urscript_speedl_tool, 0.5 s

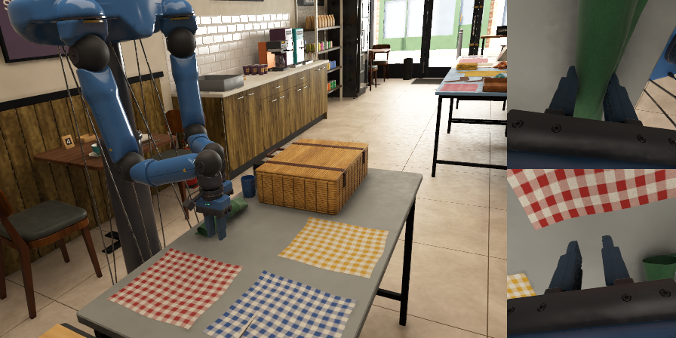R -153 570 1021, 0 100 0, -87 0 50, 29. L -160 613 1240, 2 100 -1, -87 2 50, 34. Base. Camera 1451, -3 34 94, 100 7 0

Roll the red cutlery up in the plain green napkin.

speedl(in_tool([0.000, 0.000, 0.000, 0.00, 0.00, 0.00]), a=5) # right
rq_move(177) # right
speedl(in_tool([0.000, -0.039, 0.044, -0.03, 0.00, 0.00]), a=5) # left
rq_move(183) # left
set_base([0.000, 0.000, 0.000])
